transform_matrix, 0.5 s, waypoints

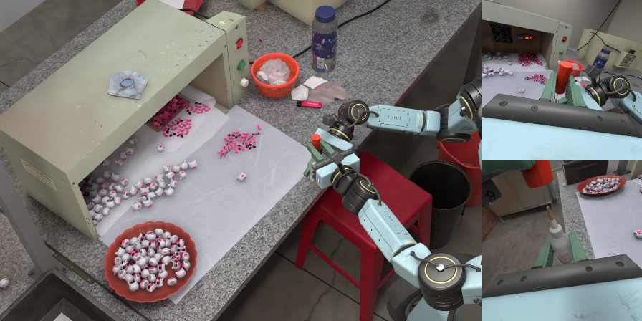R 403 -362 112, 77 54 -34, 57 -82 0, 30. L 396 -367 228, 15 -98 -10, -99 -15 0, 21. Camera 852 703 1610, -15 -61 -78, -95 31 -7
right matrix: 0.282 0.570 0.772 0.403 0.194 -0.822 0.535 -0.362 0.939 -0.001 -0.343 0.112; gripper: 0.030
left matrix: 0.013 -0.988 0.153 0.396 -0.100 -0.154 -0.983 -0.367 0.995 -0.002 -0.101 0.228; gripper: 0.021

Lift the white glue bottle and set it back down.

right matrix: 0.282 0.569 0.772 0.403 0.194 -0.822 0.535 -0.362 0.939 -0.001 -0.343 0.112; gripper: 0.024
left matrix: 0.014 -0.988 0.154 0.397 -0.100 -0.155 -0.983 -0.364 0.995 -0.002 -0.101 0.200; gripper: 0.015
